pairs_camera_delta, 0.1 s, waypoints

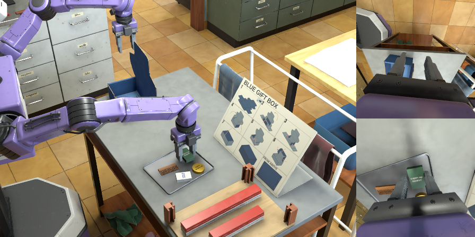R 27 127 1618, 1 77 63, 87 -32 38, 44. L -217 -299 1912, 1 79 62, 91 -27 32, 49. Base. Camera 1140, -1 -77 -63

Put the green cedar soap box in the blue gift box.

R: position x=+0 y=+0 z=+0 rotation rx=-0.1 ry=-0.4 rz=-0.5 grip=-6 | L: position x=+0 y=+0 z=+0 rotation rx=+0.1 ry=-0.7 rz=-0.3 | base forward=+0 left=+0 turn_left=+0.0
